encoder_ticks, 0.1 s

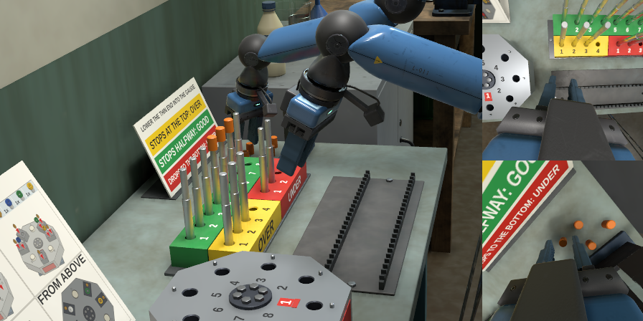R joints 8 25 52 -10 -62 36, 611 -323 48, 22 -19 -96, -65 -76 0, 38. L joints -3 -15 126 6 -88 -13, 419 174 203, 39 -12 -91, -30 -95 0, 28. Torso joints 827. Base. Camera 219 1328 681, 22 -90 -37, -98 -21 -8
2137,2331,2635,1934,1339,2459,38,2012,1880,3484,2114,1045,1898,28,827,0,0,2048

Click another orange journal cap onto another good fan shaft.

2136,2348,2569,1928,1386,2470,38,2012,1880,3484,2114,1045,1898,28,827,0,0,2048
